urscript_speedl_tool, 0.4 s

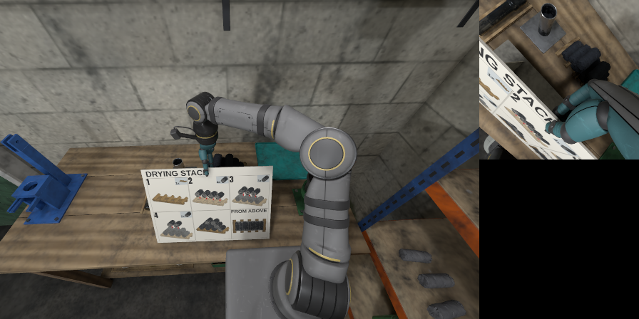R -104 489 356, 3 73 -68, -3 68 73, 0, tips 13 34 104, 17 44 105, 3 45 105. Base. Head -3 50. Camera 761, 0 77 64, 100 0 0

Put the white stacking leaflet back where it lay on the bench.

speedl(in_tool([-0.008, 0.047, -0.016, 0.02, 0.01, -0.01]), a=5)
rq_move(255)
set_thumb([0.000, 0.000, 0.000])
set_index([0.000, 0.000, 0.000])
set_middle([0.000, 0.000, 0.000])
set_base([0.000, 0.000, 0.000])
set_head([0.00, 0.00])
